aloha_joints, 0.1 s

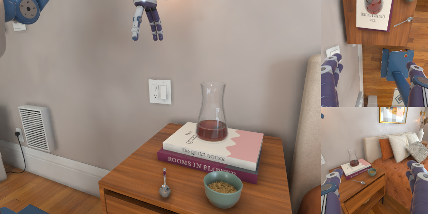R joints 134 35 128 107 -61 -98, 538 -137 341, 65 74 -13, 75 -66 1, 126, tips 0 -75 146, 12 74 147, -12 74 147. L joints 167 39 104 -43 -65 99, 480 399 397, 1 0 -100, -1 -100 0, 126, tips 0 75 145, 12 -74 147, -12 -74 147. Torso joints 688. Camera 844 -239 361, -44 85 -28, 89 44 -4
[2.916, 0.683, 1.817, -0.746, -1.130, 1.731, 1.00, 0.000, 0.075, 0.145, 0.012, -0.074, 0.147, -0.012, -0.074, 0.147, 2.335, 0.610, 2.234, 1.861, -1.056, -1.706, 1.00, 0.000, -0.075, 0.146, 0.012, 0.074, 0.147, -0.012, 0.074, 0.147, 0.688]

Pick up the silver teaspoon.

[2.912, 0.680, 1.817, -0.745, -1.125, 1.711, 1.00, 0.000, 0.069, 0.145, 0.012, -0.068, 0.147, -0.012, -0.068, 0.147, 2.335, 0.608, 2.234, 1.862, -1.057, -1.705, 1.00, 0.000, -0.075, 0.146, 0.012, 0.074, 0.147, -0.012, 0.074, 0.147, 0.688]
